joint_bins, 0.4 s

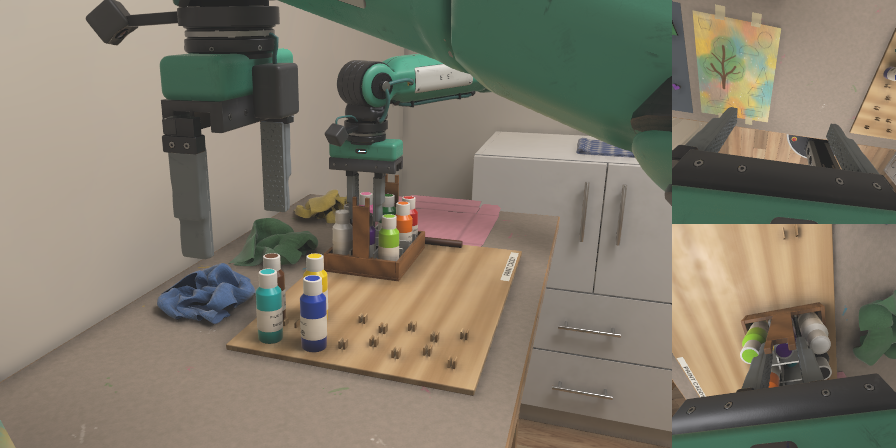R joints 113 35 -105 94 -71 88 -33, 606 -161 935, 0 0 -100, 100 0 0, 30. L joints 152 57 -130 96 121 -102 31, 510 408 1099, 0 0 -100, 0 -100 0, 110. Torso joints 464. Base. Camera 264 827 1242, 35 -89 -30, -93 -37 -1

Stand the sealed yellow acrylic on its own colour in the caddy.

142 122 134 116 141 143 124 69 128 128 128 128 128 128 128 255 128 128 128 128
